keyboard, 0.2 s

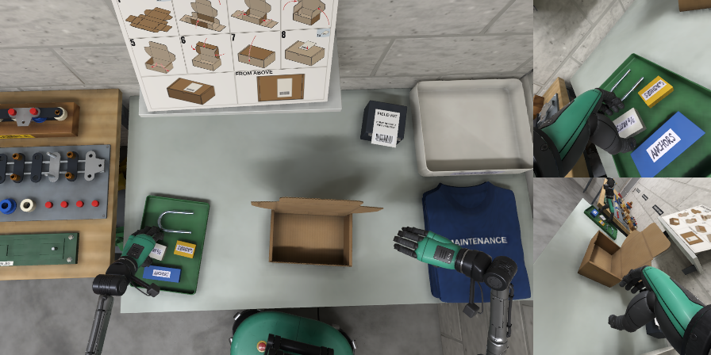R 384 1043 19, -16 97 20, -93 -21 30, 60, tips 15 9 124, 21 84 125, 4 85 125, -13 85 122, -28 87 109. L -341 1182 20, 0 100 -2, -32 -1 -95, 62, tips 15 -9 124, 21 -86 125, 4 -86 125, -12 -86 122, -28 -88 109. Base. Camera 1211, 0 98 20, 100 0 0

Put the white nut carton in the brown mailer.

L> d1 f3 w3 x1
